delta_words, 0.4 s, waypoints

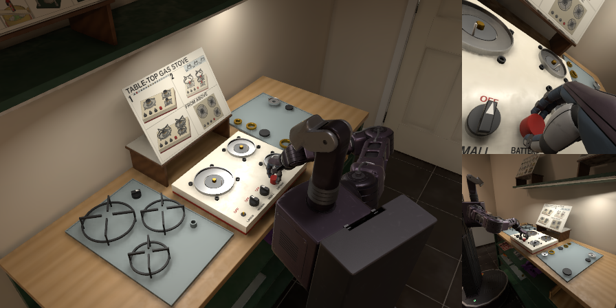R 157 997 1072, 0 100 0, -44 0 90, 27, tips 12 19 104, 20 57 106, 6 59 105, -9 36 47, -18 35 43. Base. Camera 1873, 0 64 77, 100 0 0

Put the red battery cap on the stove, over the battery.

R right 2 near 2 ccw 43 open 7t500497500i500505499m500504500r500499500l500500500 B500500500
